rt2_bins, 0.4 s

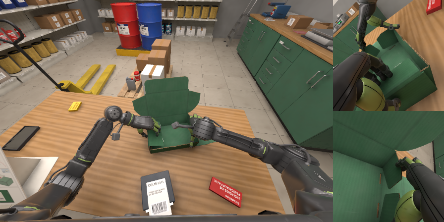R 435 -140 869, 1 0 -100, 98 -18 1, 96, tips 15 -37 106, 22 130 107, 4 131 107, -12 131 104, -31 125 83. L 419 72 876, 1 -22 -98, -7 97 -22, 44, tips 15 -18 125, 21 -76 126, 4 -77 125, -13 -71 121, -27 -73 110. Base. Head -1 48. Camera 102 -2 1414, 67 -1 -74, -2 -100 0

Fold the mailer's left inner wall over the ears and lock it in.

0 126 130 124 128 134 103 0 128 128 128 127 127 128 127 128 129 128 128 128 128 128 128 128 128 128 128 128 128 145 128 128 128 128 128 128 128 128 128 128 128 128 128 128 128 128 128 128 128 128
